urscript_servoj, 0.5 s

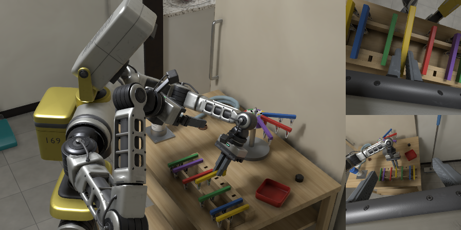R joints 89 59 -22 132 -74 90 37, 320 -152 546, 58 60 -55, 70 -72 -5, 110. L joints 53 31 -57 76 -92 102 -104, 427 142 108, -42 -32 -85, -61 79 0, 11. Torso joints 480. Base. Camera 368 -1201 1236, -6 83 -55, 100 8 1
servoj([1.5506, 1.0298, -0.3927, 2.2959, -1.2876, 1.5657, 0.6490]) # right
rq_move(0) # right
servoj([0.9203, 0.5357, -0.9862, 1.3199, -1.6130, 1.7719, -1.8160]) # left
rq_move(230) # left
set_torso([0.480])
set_base([0.000, 0.000, 0.0000])

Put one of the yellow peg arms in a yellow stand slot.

servoj([0.9275, 0.7480, -0.8096, 1.4111, -1.5218, 1.6723, -1.3882]) # left
rq_move(255) # left
set_base([0.000, 0.000, 0.0001])
